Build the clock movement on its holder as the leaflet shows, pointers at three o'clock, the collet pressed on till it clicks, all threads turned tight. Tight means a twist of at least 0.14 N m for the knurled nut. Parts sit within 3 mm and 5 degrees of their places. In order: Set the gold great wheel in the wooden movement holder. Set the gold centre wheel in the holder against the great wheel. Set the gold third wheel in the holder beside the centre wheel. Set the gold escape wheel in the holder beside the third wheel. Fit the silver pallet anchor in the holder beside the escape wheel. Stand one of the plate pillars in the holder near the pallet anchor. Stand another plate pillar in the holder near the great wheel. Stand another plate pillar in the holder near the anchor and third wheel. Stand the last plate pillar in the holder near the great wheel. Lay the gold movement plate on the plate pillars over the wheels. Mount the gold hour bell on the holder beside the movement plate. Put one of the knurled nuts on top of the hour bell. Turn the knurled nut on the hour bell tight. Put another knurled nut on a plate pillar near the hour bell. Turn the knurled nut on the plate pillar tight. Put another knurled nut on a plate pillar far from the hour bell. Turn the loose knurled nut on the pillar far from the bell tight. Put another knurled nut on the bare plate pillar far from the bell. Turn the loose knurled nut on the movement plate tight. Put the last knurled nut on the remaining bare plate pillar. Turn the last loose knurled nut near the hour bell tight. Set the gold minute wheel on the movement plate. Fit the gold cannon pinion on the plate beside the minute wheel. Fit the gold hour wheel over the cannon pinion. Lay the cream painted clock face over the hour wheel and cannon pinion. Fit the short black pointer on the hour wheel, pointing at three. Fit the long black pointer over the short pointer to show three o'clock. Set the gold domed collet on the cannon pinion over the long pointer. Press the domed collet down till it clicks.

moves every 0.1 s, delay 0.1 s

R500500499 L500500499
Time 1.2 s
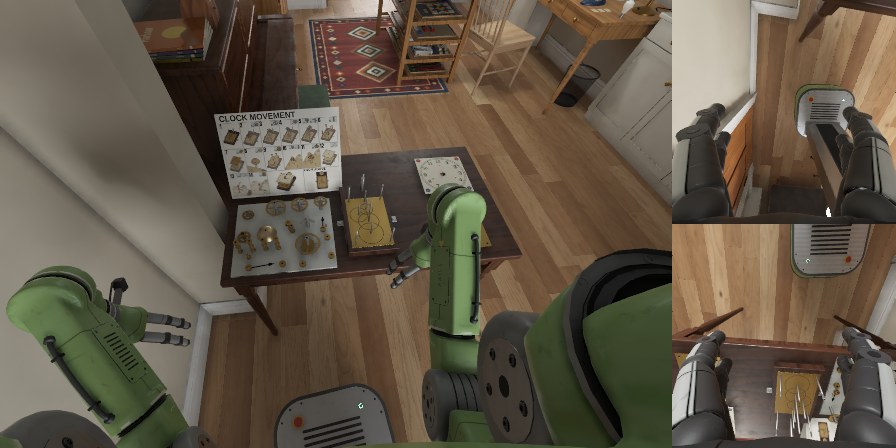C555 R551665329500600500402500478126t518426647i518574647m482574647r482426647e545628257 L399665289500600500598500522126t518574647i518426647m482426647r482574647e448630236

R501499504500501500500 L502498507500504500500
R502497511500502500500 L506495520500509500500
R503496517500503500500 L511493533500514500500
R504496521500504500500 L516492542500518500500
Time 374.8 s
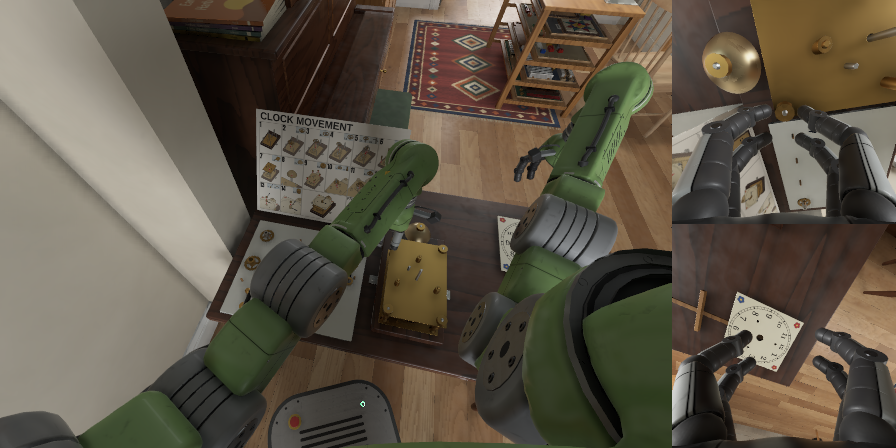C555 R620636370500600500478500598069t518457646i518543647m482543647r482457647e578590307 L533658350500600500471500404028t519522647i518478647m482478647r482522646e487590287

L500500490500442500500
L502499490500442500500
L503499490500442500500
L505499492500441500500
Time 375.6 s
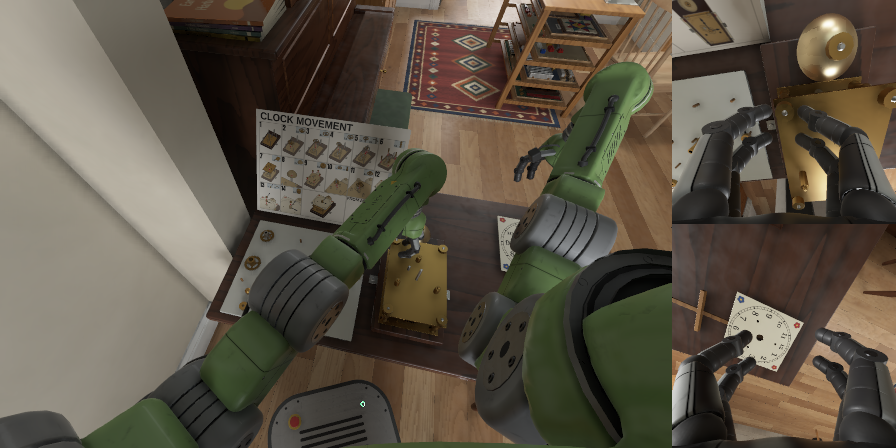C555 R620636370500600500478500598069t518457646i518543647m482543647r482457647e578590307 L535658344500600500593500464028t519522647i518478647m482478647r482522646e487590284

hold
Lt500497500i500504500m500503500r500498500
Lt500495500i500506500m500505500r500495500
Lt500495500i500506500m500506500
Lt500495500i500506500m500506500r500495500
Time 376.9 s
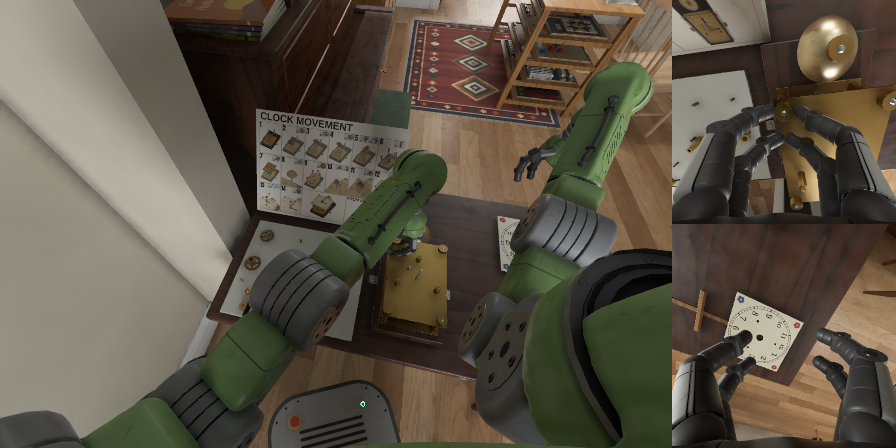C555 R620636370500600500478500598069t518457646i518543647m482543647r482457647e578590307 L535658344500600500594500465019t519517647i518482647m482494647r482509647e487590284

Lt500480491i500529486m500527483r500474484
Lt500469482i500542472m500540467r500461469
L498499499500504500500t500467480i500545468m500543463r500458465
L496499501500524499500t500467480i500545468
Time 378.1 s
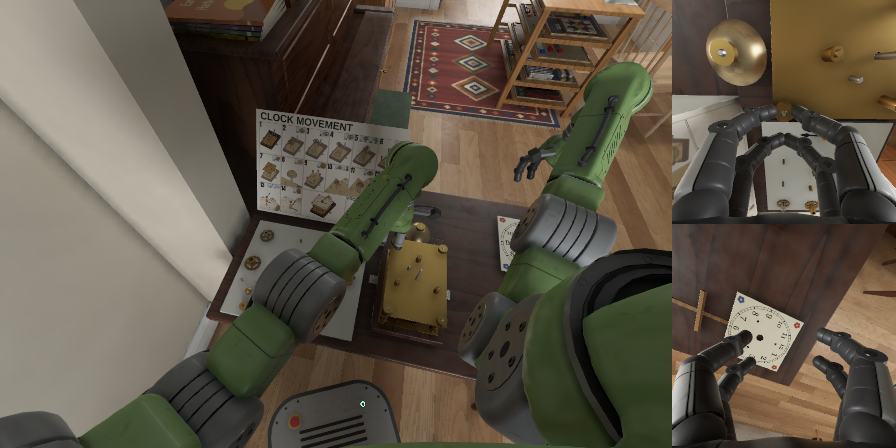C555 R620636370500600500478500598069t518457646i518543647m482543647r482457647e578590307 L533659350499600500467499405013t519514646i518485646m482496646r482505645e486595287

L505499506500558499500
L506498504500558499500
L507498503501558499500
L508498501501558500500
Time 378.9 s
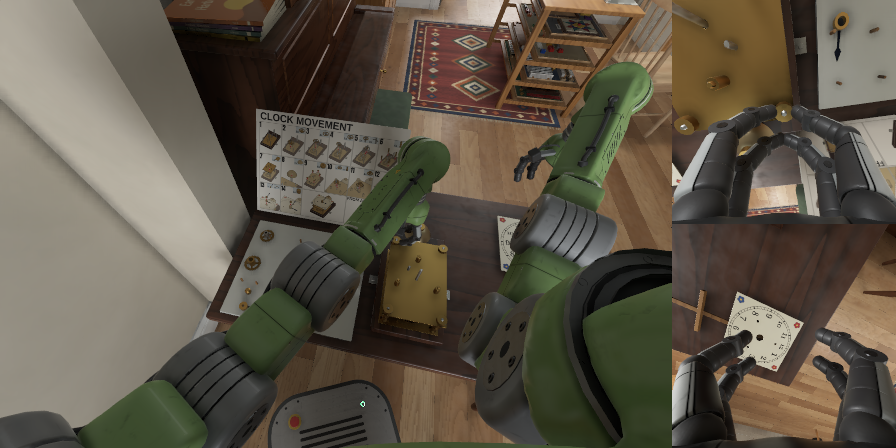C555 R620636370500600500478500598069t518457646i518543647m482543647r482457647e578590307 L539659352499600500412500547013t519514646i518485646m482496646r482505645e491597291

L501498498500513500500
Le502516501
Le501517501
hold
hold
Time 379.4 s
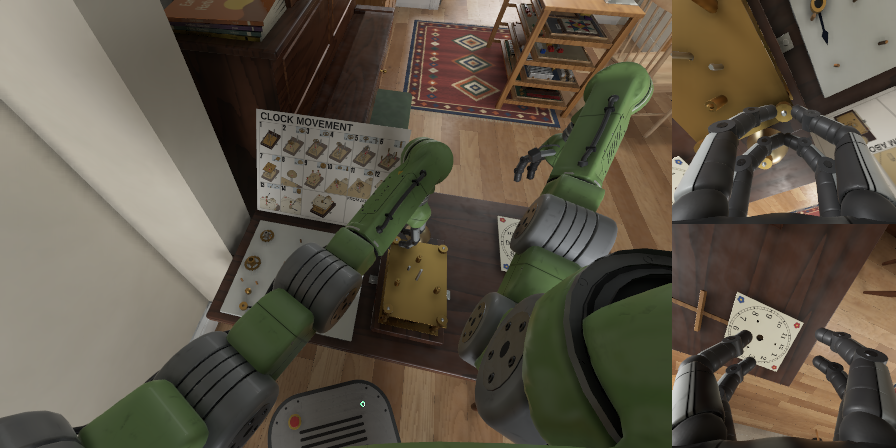C555 R620636370500600500478500598069t518457646i518543647m482543647r482457647e578590307 L540659352499600499424500564013t519514646i518485646m482496646r482505645e492598291

L501498496501519499500
L503498494501538499500
L503498492500546500500
L502498492500546501500
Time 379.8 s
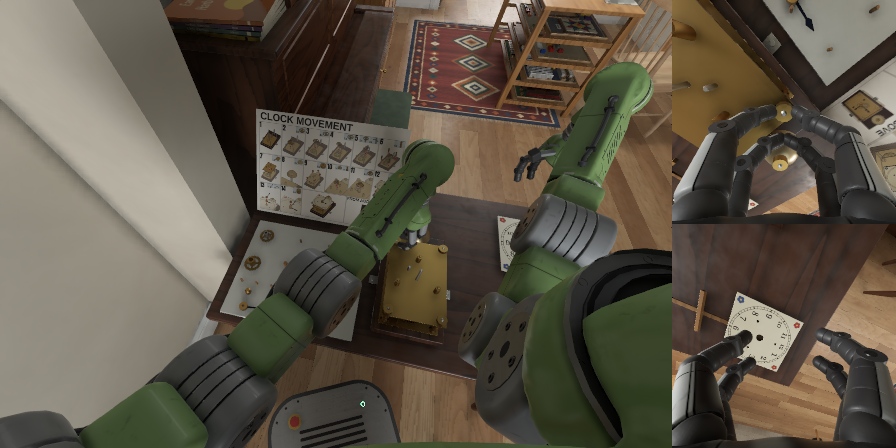C555 R620636370500600500478500598069t518457646i518543647m482543647r482457647e578590307 L541659350500600500451500587013t519514646i518485646m482496646r482505645e492600290

L501499492500547500500
L500498492500544500500
L499498494500527500500
L499498497500510500500
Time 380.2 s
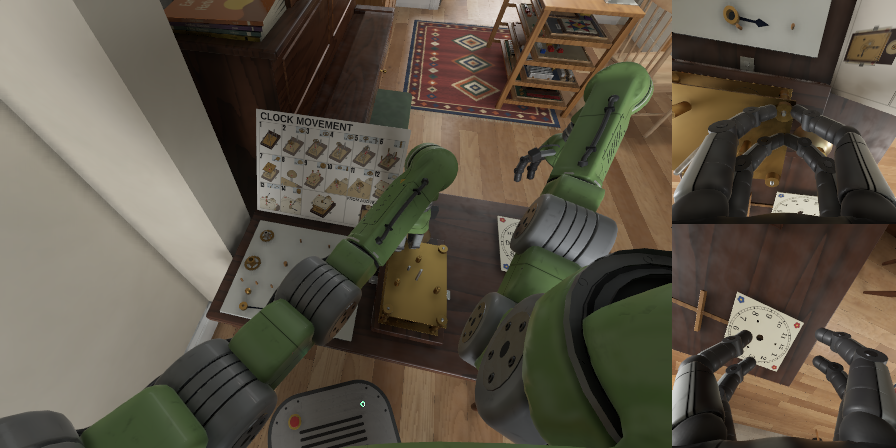C555 R620636370500600500478500598069t518457646i518543647m482543647r482457647e578590307 L541659348500600500514500599013t519514646i518485646m482496646r482505645e492603288

hold
hold
L498498496500518500500
L497498493500536500500
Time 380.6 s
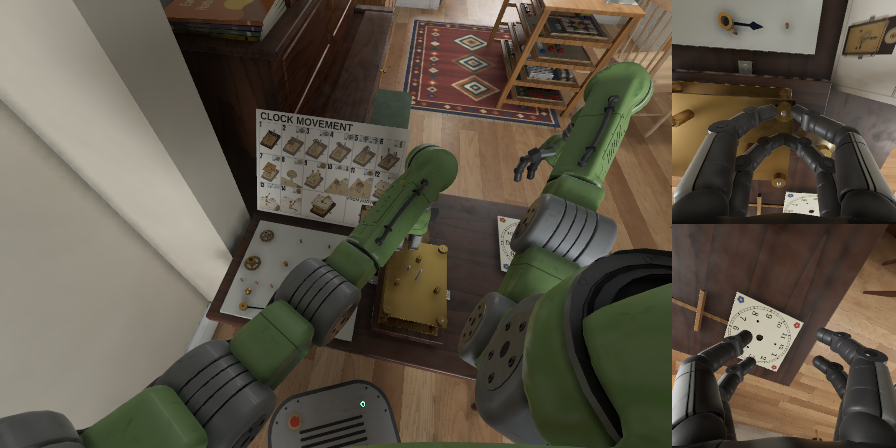C555 R620636370500600500478500598069t518457646i518543647m482543647r482457647e578590307 L541659347500600500520500598013t519514646i518485646m482496646r482505645e492603288

L496498492500542500500
L495498493500543500500
L494498494501544500500
L494498494501541500500
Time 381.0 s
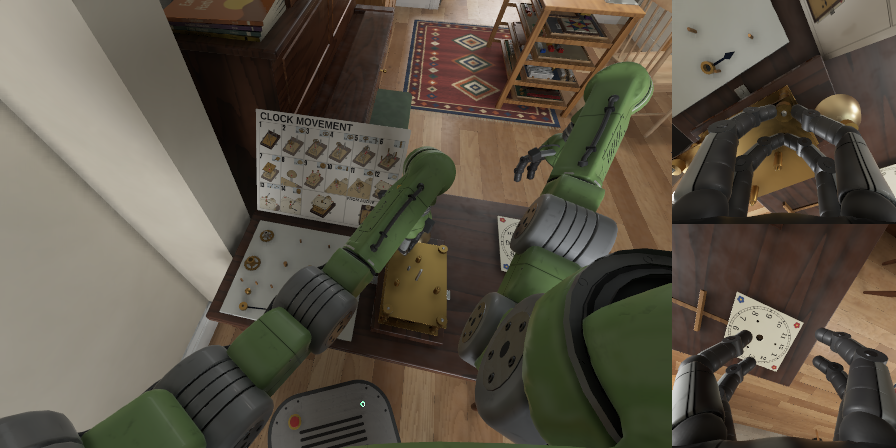C555 R620636370500600500478500598069t518457646i518543647m482543647r482457647e578590307 L540659345500600500574500567013t520514646i518485646m482496646r482505645e491607286

L496498496500525501500
L498498498500509501500t498468480i501545468
L499498499500502500500i501545468
Li502545468
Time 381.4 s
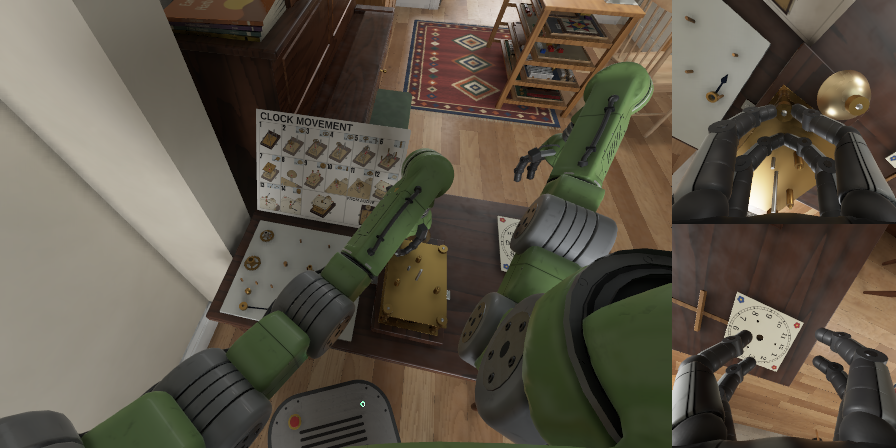C555 R620636370500600500478500598069t518457646i518543647m482543647r482457647e578590307 L539659344500600500591500542013t520514646i518485646m482496646r482505645e490609285

Li502545468
Li502545468
Li502545468
Li502545468
L499497499i502545468
Li502545468
Li502545468
Li502545468
Li502545468
Lt499483492i502526488m500525485r500476486
L499496498t501500500i500501500m500501500r500499500
Lt500501500i500499500m500499500r500501500
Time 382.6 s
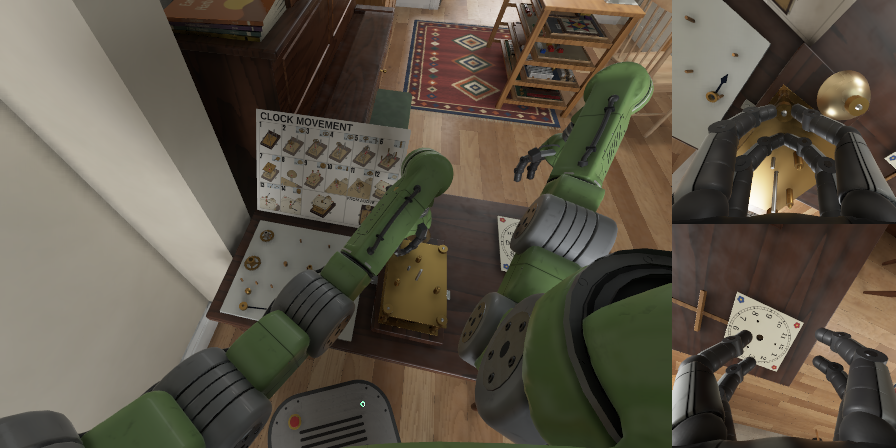C555 R620636370500600500478500598069t518457646i518543647m482543647r482457647e578590307 L539659344500600500591500542014t520514646i518485646m482496646r482505645e490609285

Lt500501500m500499500r500501500
Lt499501499i500499499m500499499r500501499
Lt500502499i500499499m500498499r500502499
Lt499509500i500493500m500489500r500512500
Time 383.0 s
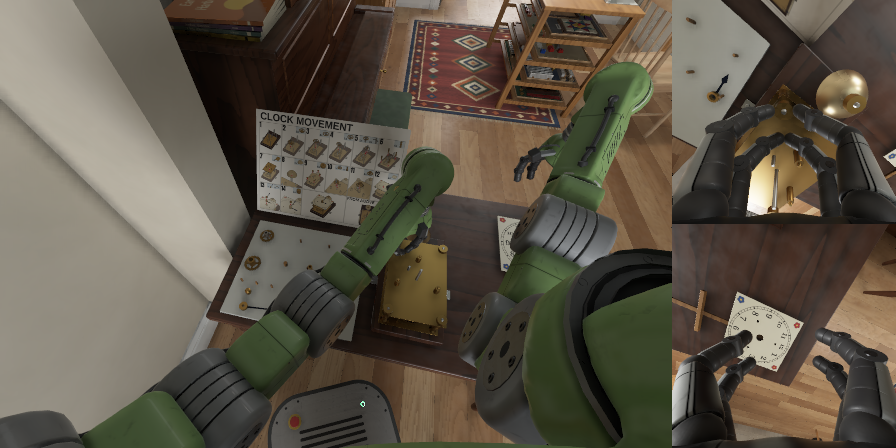C555 R620636370500600500478500598069t518457646i518543647m482543647r482457647e578590307 L539658344500600500591500542019t520517646i518482647m482493646r482508646e490609285

Lt499508501m500485501r500513501
L499496499t499504501i500496500
L499489499t499499501i500501500r500505501
L499482499m500497500
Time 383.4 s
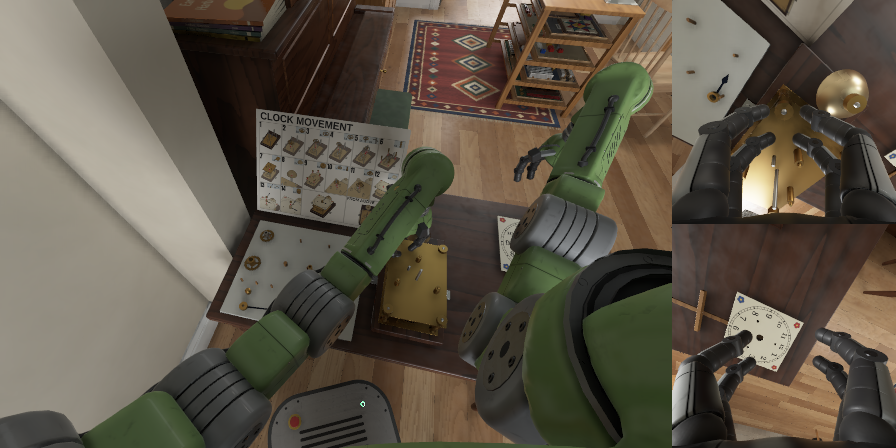C555 R620636370500600500478500598069t518457646i518543647m482543647r482457647e578590307 L539657344500600500591500542033t519525646i518476647m482481647r482520646e490608285

L499479498r500502500
L493484500500492500500t500499500r500501500
L483496504500477500500
L473504508500463500500e487505503
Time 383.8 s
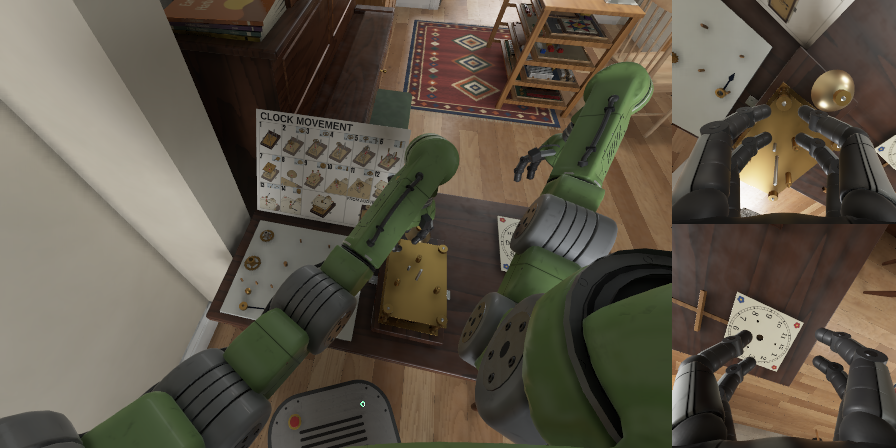C555 R620636370500600500478500598069t518457646i518543647m482543647r482457647e578590307 L538650345500600500589500546029t518523647i518478646m482478647r482522647e490605286

L468504512500455500500e485505504
L465504513500452500500
L463507513500451500500
L462509514500451500500
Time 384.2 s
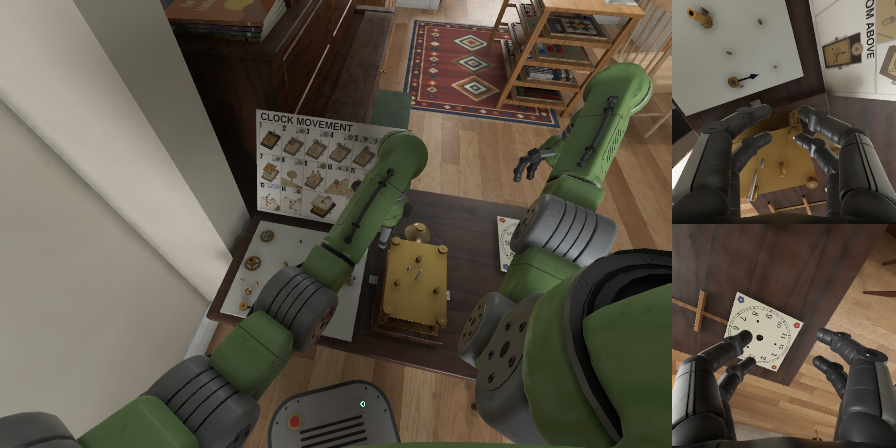C555 R620636370500600500478500598069t518457646i518543647m482543647r482457647e578590307 L525653350500600500545500589029t518522647i518478646m482478647r482522647e483608287

L460509515500450500500
L458509515500449500500
L457510515500450500500
L455510514500450500500
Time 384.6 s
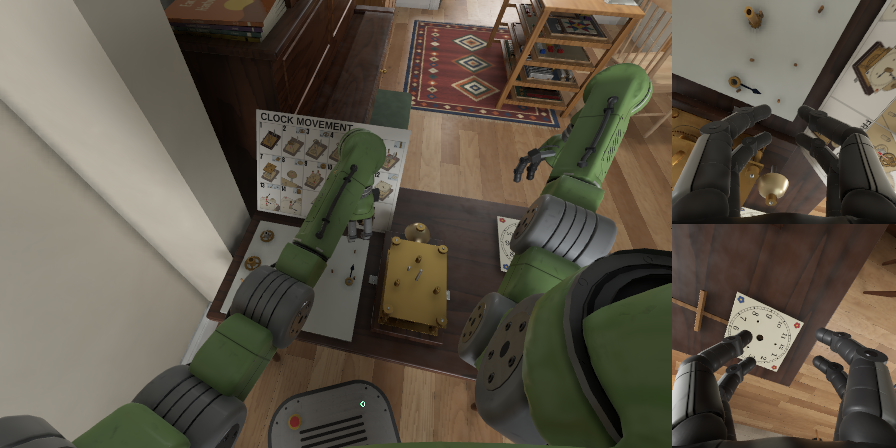C555 R620636370500600500478500598069t518457646i518543647m482543647r482457647e578590307 L508657357500600500472500596029t518522647i518478646m482478647r482522647e474608288

L454510513500449501500
L453510511500449501500
L453509511500450500500
L452510509500450500500e480503504
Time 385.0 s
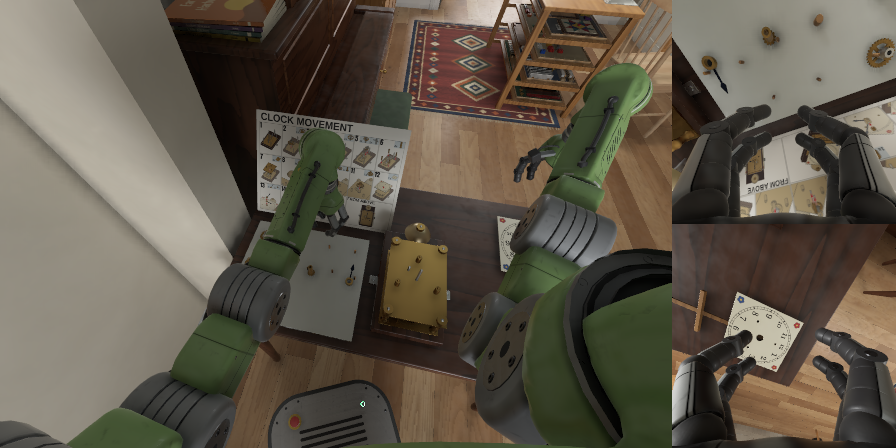C555 R620636370500600500478500598069t518457646i518543647m482543647r482457647e578590307 L489662363500600500413500550029t518522647i518478646m482478647r482522647e465608289

L451509508500450500500
L451510506500450500500
L452509505501449501500
L453510504500449501500
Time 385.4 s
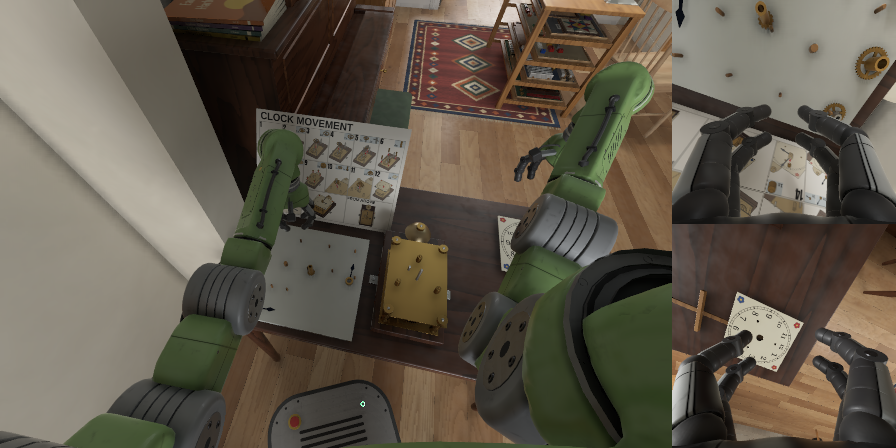C555 R620636370500600500478500598069t518457646i518543647m482543647r482457647e578590307 L468666367501600499403500477029t518522647i518478646m482478647r482522647e456608290

L453509503500450500500
L458508501500455500500
L467507500501464501500
L479507500501477501500
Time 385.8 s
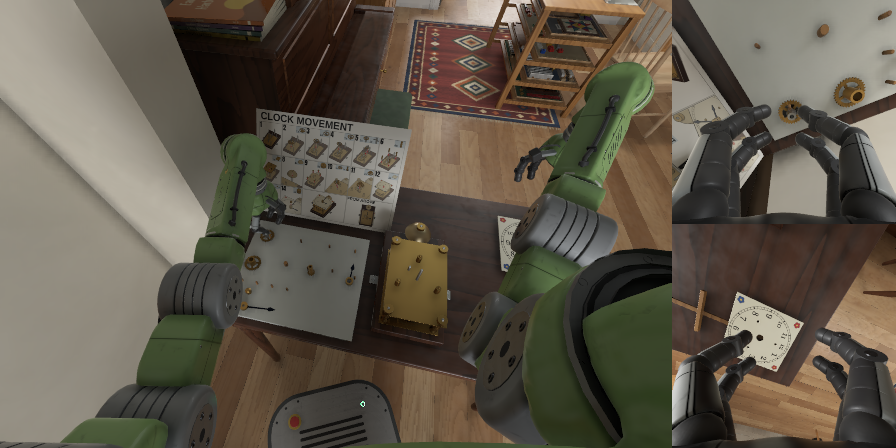C555 R620636370500600500478500598069t518457646i518543647m482543647r482457647e579590307 L449670368501600499443500418029t518522647i518478646m482478647r482522647e448607291

L491509499500490500500
L498508498500498500500
L500504498
hold
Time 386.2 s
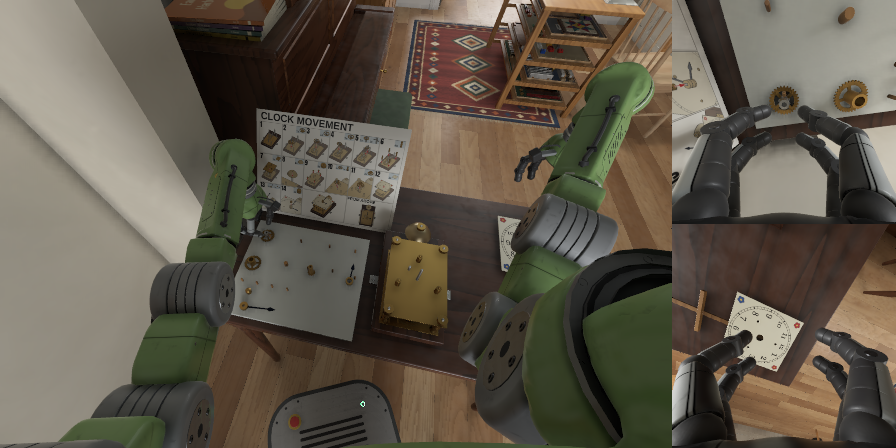C555 R620636370500600500478500598069t518457646i518543647m482543647r482457647e579590307 L443674369500600499462499407029t518522647i518478646m482478647r482522647e446608292

hold
hold
hold
L500501499
hold
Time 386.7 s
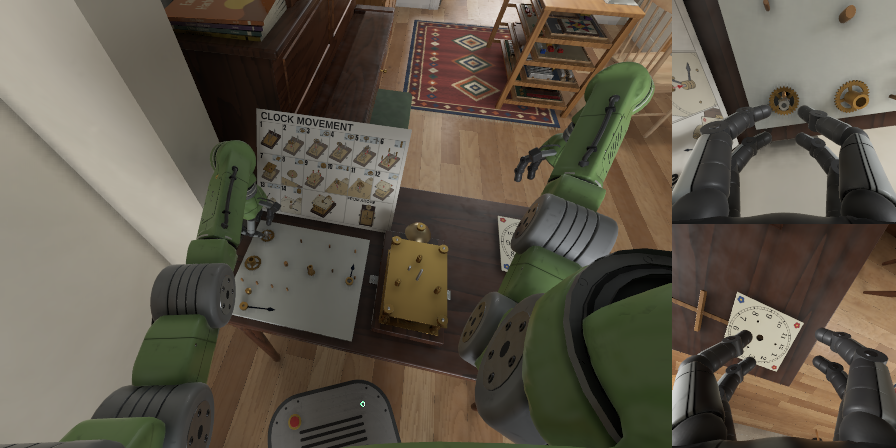C555 R620636370500600500478500598069t518457646i518543647m482543647r482457647e579590307 L443674369500600500462500408029t518522647i518478646m482478647r482522647e446608291

hold
hold
L499502497500488500500t500497499i500503499m500504499r500497499
L498506495500477500500t500490497i500514496m500514496r500486496
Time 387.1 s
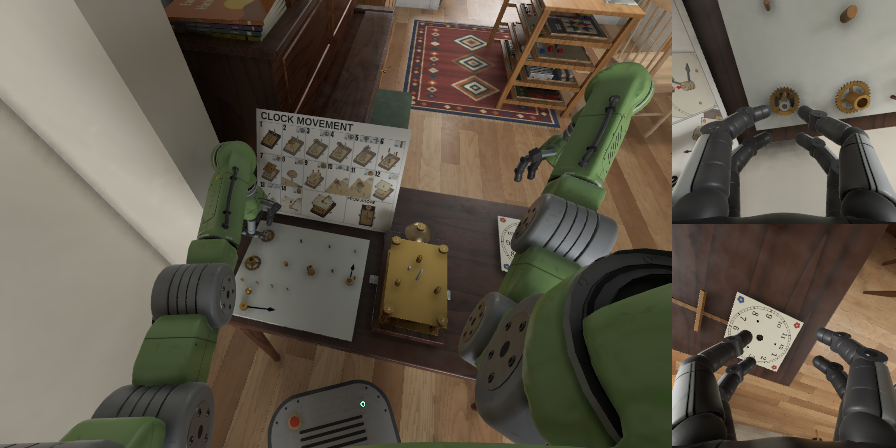C555 R620636370500600500478500598069t518457646i518543647m482543647r482457647e579590307 L443674369500600500463500407029t518522647i518478646m482478647r482522647e446608291

L499511495500482500500t500496499i500504499m500505499r500495499
L499512497501492500500t500490497i500513496m500514495r500487496
L500508499t500504502i500494502m500494502r500506502
L499502499
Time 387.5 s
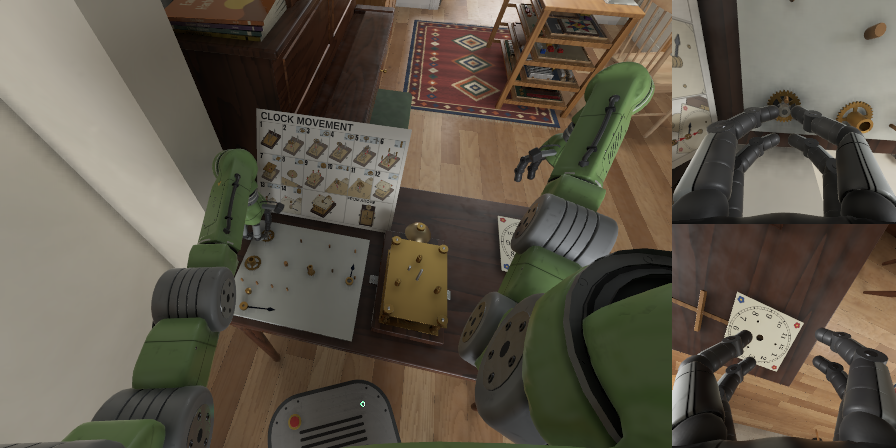C555 R620636370500600500478500598069t518457646i518543647m482543647r482457647e579590307 L443679367500600500485500401009t518513644i518488644m482490643r482511644e446609290

Lt500507502i500491503m500490503e499503503
Li500496501
Lt500501500
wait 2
L500500498
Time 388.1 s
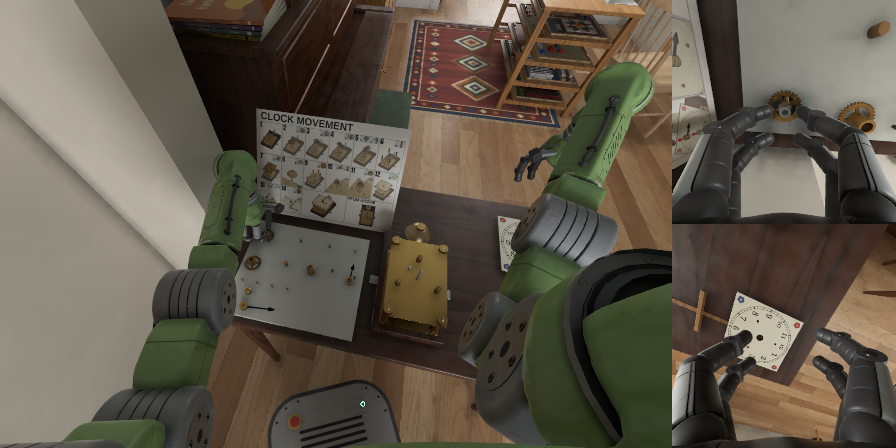C555 R620636370500600500478500598069t518457646i518543647m482543647r482457647e579590307 L443679368500600500485500401025t518521647i518479647m482480646r482519646e446610290

hold
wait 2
Lt500495500i500505500m500505500r500496500
hold
Lt500495500i500505500m500505500r500496500
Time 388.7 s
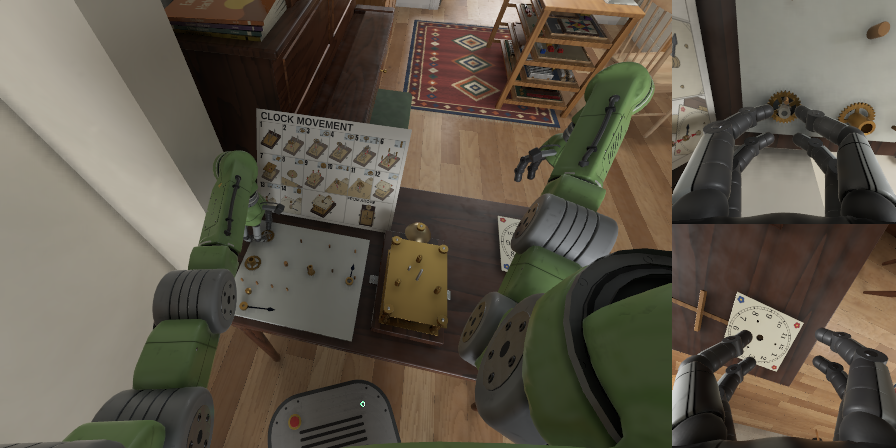C555 R620636370500600500478500598069t518457646i518543647m482543647r482457647e579590307 L443680367500600500484500401020t518518647i518482647m482482647r482518646e446610290

Lt500495500i500505500m500505500r500496500
Lt500495500i500505500m500505500r500496500
Lt500495500i500505500m500505500r500496500
Lt500500499i500501500m500505500r500496500
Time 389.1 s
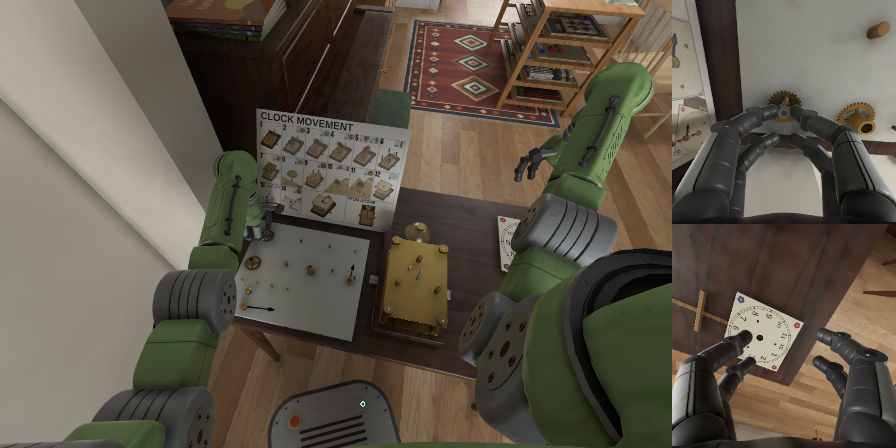C555 R620636370500600500478500598069t518457646i518543647m482543647r482457647e579590307 L443680367500600500484500401010t518512647i518487647m482488647r482513646e446610290

Lt500500499m500505500r500496500
Li500500499m500505500r500496500
Lm500504500r500495500
Lm500503500r500495500
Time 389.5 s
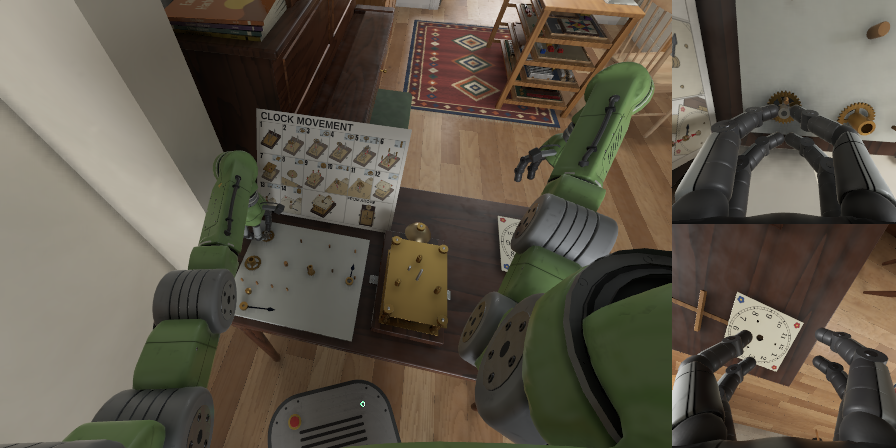C555 R620636370500600500478500598069t518457646i518543647m482543647r482457647e579590307 L443680367500600500484500401011t518513647i518486647m482494647r482509646e446610290

Lt500497499i500505498m500504498r500497498
Lt500492497i500512496m500512494r500490495
Lt500487495i500519492m500518490r500483491
L500494499t500487494i500519491m500519489r500482490
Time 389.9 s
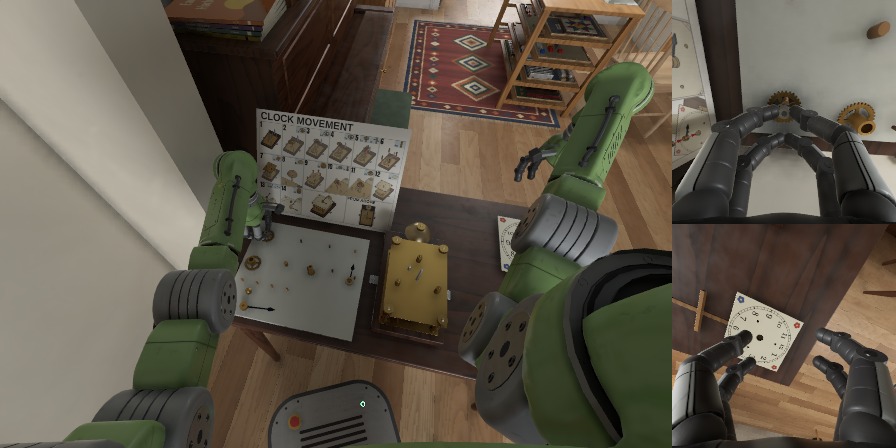C555 R620636370500600500478500598069t518457646i518543647m482543647r482457647e579590307 L443680367500600500484500401008t518512646i518488646m482495646r482507646e446610290

L500485499t500486494m500519490
L499477499r500482491
L499474498t500487494i500519492
L508477495
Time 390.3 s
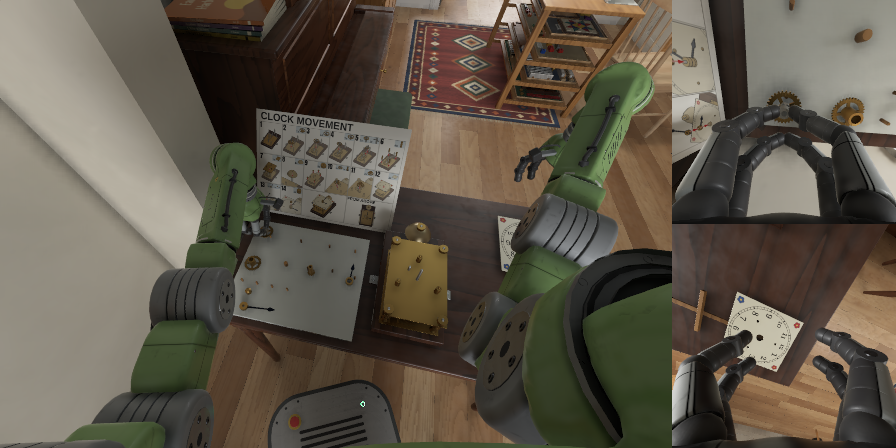C555 R620636370500600500478500598069t518457646i518543647m482543647r482457647e579590307 L443673367500600500484500401007t518511646i518488646m482496646r482506646e446608290

L522484490
L536489484499501500500
L544489480e517501486
L548488479e518501486
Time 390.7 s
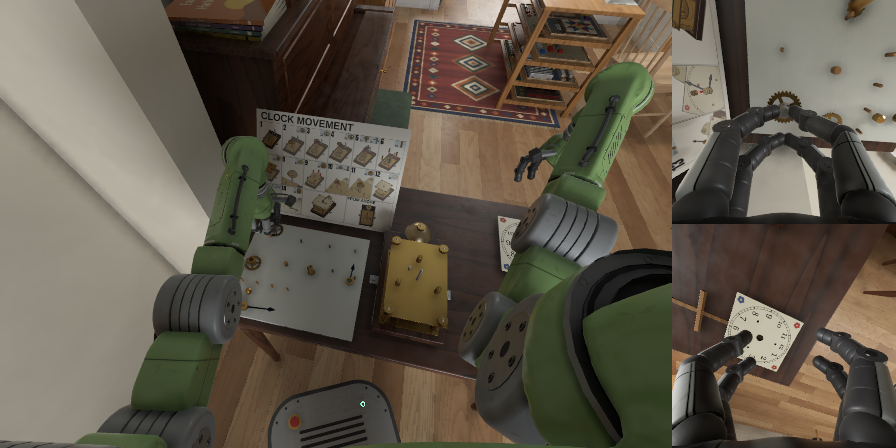C555 R620636370500600500478500598069t518457646i518543647m482543647r482457647e579590307 L455666363500600500484500401007t518511646i518489646m482496646r482506646e450606286

L549488478500501499500
L549488478
L549488479499501500500
L549488479499501500500
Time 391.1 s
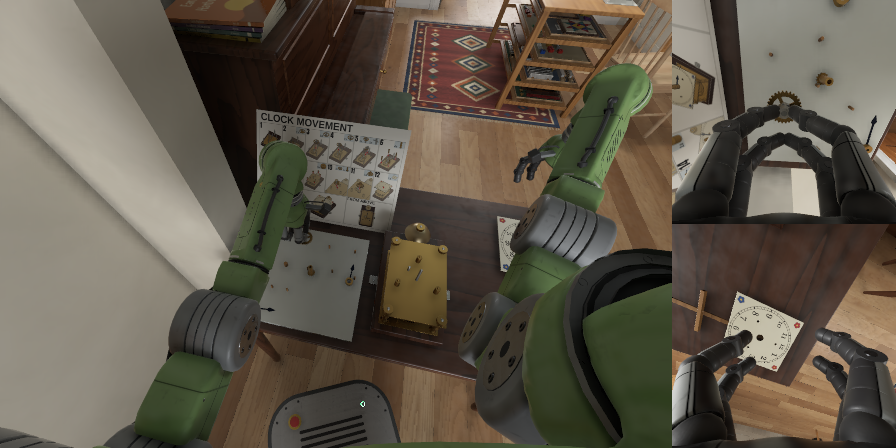C555 R620636370500600500478500598069t518457646i518543647m482543647r482457647e578590307 L476662354500600501483501402007t518511646i518489646m482496646r482506646e457607279

L550488479
L549488478499501499500
L549488478
L549488478500501499500
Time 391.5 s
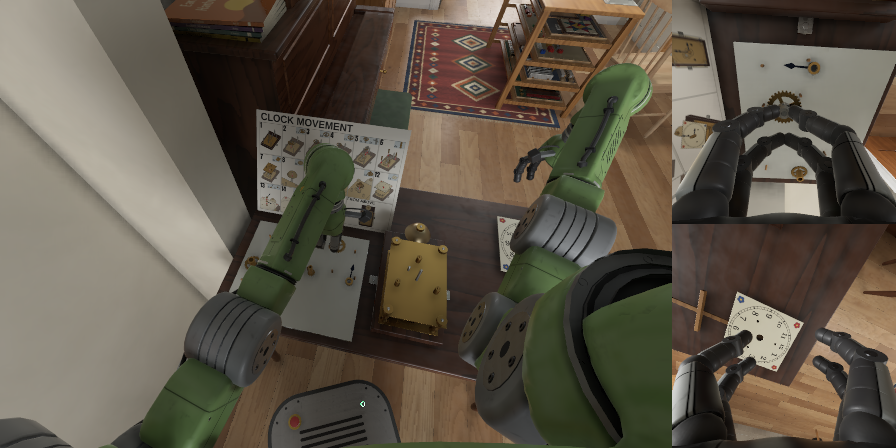C555 R620636370500600500478500598069t518457646i518543647m482543647r482457647e578590307 L497657345499600500481500402007t518511646i518489646m482496646r482506646e465603275

L549487479
L548487479500501499500
L548488479e523492501
L543489481499501500500
